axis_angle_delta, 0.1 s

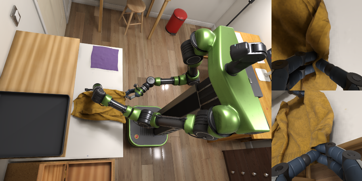R 386 -119 831, 82 15 -54, -7 -93 -37, 0, tips 0 -3 141, 12 3 144, -12 5 144. L 633 -118 848, 10 -15 -98, 1 -99 15, 0, tips 0 6 141, 12 -8 144, -12 -7 144. Base. Camera 629 365 2041, -24 -40 -89, -97 3 25

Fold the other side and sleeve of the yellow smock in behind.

right position: 0.0 0.4 0.3; rotation: -0.83 -0.16 0.53 11.3; thumb: 0.0 1.8 -1.1; index: 0.0 -1.5 -0.8; middle: 0.0 -1.6 -0.8
left position: 0.0 0.9 0.3; rotation: -0.99 -0.01 0.16 3.2; gripper: 0.0; thumb: 0.0 -1.9 -1.2; index: 0.0 1.7 -0.9; middle: 0.0 1.6 -0.8
base: 0.0 0.0 0.0
